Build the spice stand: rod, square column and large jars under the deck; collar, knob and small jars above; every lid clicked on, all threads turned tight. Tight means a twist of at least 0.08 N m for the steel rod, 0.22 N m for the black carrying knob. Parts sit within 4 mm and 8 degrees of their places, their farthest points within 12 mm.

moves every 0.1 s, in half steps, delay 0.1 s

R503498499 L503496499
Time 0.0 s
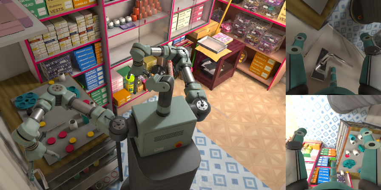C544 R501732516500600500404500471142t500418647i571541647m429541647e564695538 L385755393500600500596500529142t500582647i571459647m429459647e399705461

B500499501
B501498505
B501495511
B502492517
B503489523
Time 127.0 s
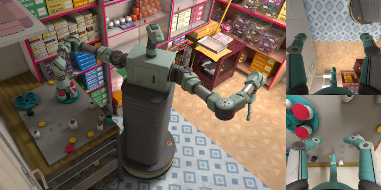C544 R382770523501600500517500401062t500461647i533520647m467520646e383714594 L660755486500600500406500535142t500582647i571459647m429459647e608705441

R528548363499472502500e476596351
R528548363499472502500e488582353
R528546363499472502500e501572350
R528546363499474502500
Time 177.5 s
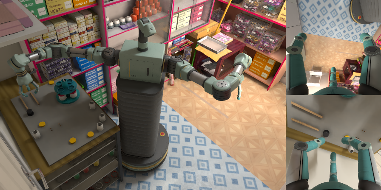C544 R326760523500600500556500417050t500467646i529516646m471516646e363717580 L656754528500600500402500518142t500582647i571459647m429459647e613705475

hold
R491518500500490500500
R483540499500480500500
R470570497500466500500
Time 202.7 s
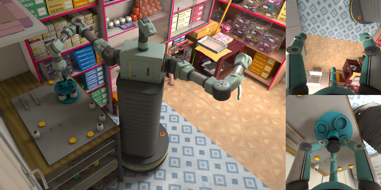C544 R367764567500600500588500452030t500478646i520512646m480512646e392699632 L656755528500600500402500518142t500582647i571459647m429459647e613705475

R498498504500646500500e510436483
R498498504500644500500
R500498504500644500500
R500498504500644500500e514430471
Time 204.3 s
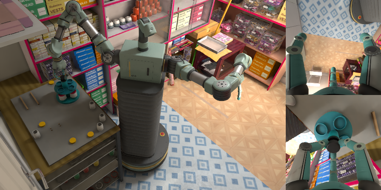C544 R367765567500600500421500561030t500477646i519512646m480512646e399656604 L656755528500600500402500518142t500582647i571459647m429459647e613705475

R499500502500612500500m526482483e500498496
R499500502500578500500
R499498502500544500500
R499498502500520500500
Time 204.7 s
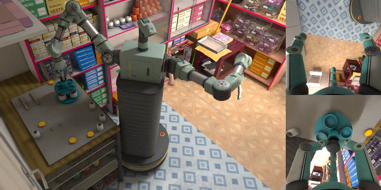C544 R367765567500600500460500591030t500477646i519512646m479512646e399655603 L656754528500600500402500518142t500582647i571459647m429459647e613705475

hold
hold
hold
Rt500511495i487491493m514490493
R499498502500492500500t500501500i499500500m501500500
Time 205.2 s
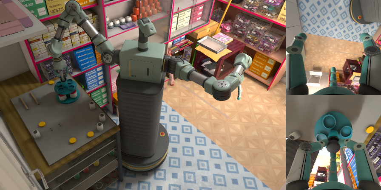C544 R367765567500600500464500593030t500477646i519512646m479512646e400655602 L656754528500600500402500518142t500582647i571459647m429459647e613705475

R499498502500456500500t500499500i501501500m499501500
R501500503500412500500t500498500i502501500m498501500e491540556
R501500503500376500500t500497500i503501500m498501500
R501500503500360500500t500497500i503501500m498501500
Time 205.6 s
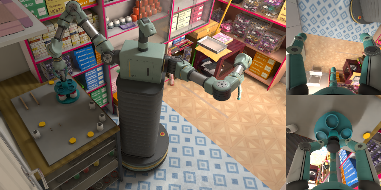C544 R367764566500600500441500581036t500474646i522514646m477513647e399657606 L656754528500600500402500518142t500582647i571459647m429459647e613705475

R501500503500356500500e486570571
R501498503500356500500m499501500
R501498503500356500500t500499500i502500500m499501500
R498498504500356500500t500499500e488572552
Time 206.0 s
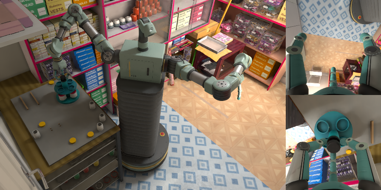C544 R367765567500600500401500515041t500472646i524515646m475514647e397668618 L656754528500600500402500518142t500582647i571459647m429459647e613705475

R498498504500356500500t500499500
R498500504500356500500t500499500e487576542
R498498504499356502500
R499498502499356502500e487572532
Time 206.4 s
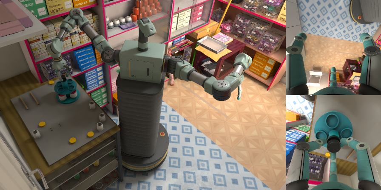C544 R367765567500600500420500440043t500470646i525515646m474514647e396679625 L656754528500600500402500518142t500582647i571459647m429459647e613705475

R499498502500354500500
R501498503502354501500e485570522
R499500502502354501500
R499498502501356503500e488570516
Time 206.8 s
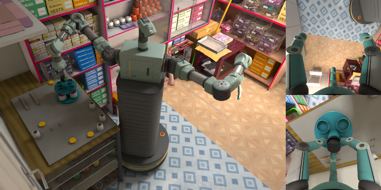C544 R367765567500600500488500401043t500470646i525515646m474514647e394690630 L656754528500600500402500518142t500582647i571459647m429459647e613705475

R499498502500356500500
R500498500500356500500e487570509
R499498502500356500500
R499498502500356500500e486572502
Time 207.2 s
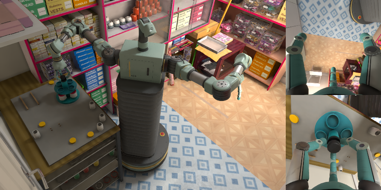C544 R367765567500600500563500422043t500470646i525515646m474514647e392701633 L656754528500600500402500518142t500582647i571459647m429459647e613705474

R499498502502356501500
R500498500501354503500
R500500500499354502500e489562495
R502500501500354500500e488564492
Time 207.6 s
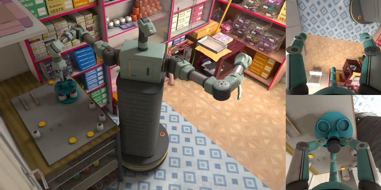C544 R366765567500600500600500491043t500470646i525515646m474514647e390711633 L656754528500600500402500518142t500582647i571459647m429459647e613705474

R502498501500356500500
R502498501502356501500
R500498500500356500500
R502498501500356500500e494522493
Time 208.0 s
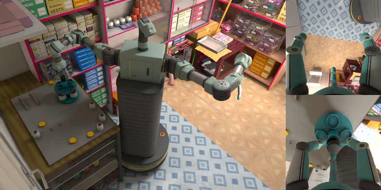C544 R367765567500600500576500565043t500470646i525515646m474514647e388721632 L656754528500600500402500518142t500582647i571459647m429459647e613705475

R502498501500356500500e497510496
R501498503500356500500
R501498503499354502500
R501498503499358502500
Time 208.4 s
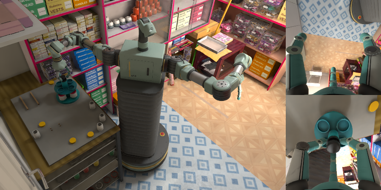C544 R367765567500600500507500600043t500470646i525515646m474514647e388724631 L656754528500600500402500518142t500582647i571459647m429459647e613705475

R501498503500376500500e492544485
R501498503500402500500
R501498503500438500500
hold
